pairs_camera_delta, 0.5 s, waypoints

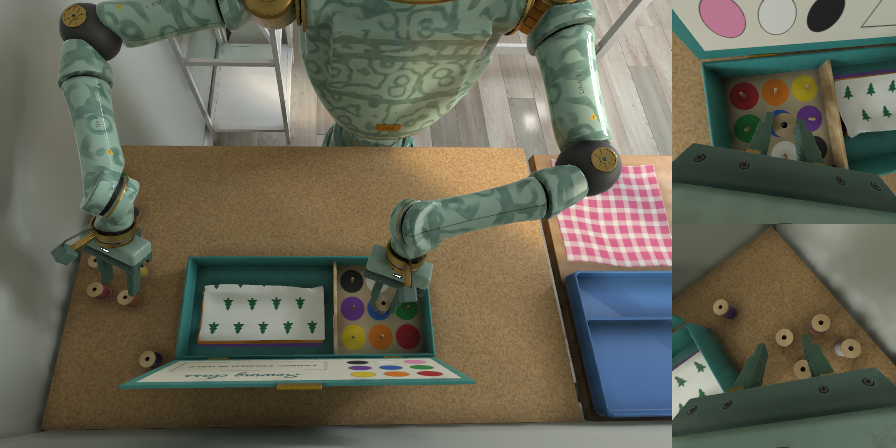R -412 112 759, -25 76 60, -91 -39 11, 48. L 93 153 773, -19 73 65, -94 -33 9, 29. Base. Camera 842, 3 -37 -93

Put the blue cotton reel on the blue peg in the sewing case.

L: position x=+1 y=+3 z=+10 grip=-6 | base forward=+0 left=+0 turn_left=+0.0
